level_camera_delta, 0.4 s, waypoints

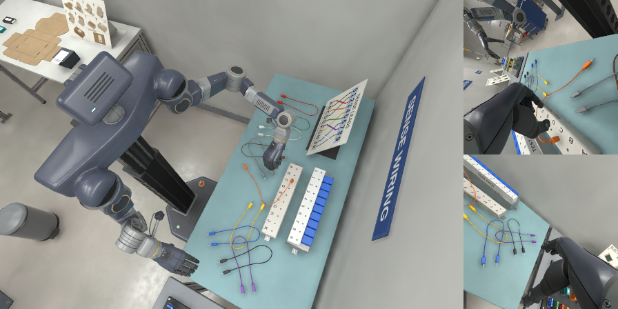R -300 987 72, 0 100 0, 90 0 -43, 96, tips 15 -12 123, 21 106 124, 4 106 125, -13 107 122, -28 104 102. L 72 1080 460, 25 92 -31, 81 -2 59, 15, tips 15 -26 124, 15 -68 125, 7 -43 74, -10 -40 66, -21 -39 60. Base. Camera 1222, -11 89 44, 99 12 0

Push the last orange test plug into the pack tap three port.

R500500500500500500500 L435531508543505529500t500500500i500501500m500500500r500500500l500500500 B500500500
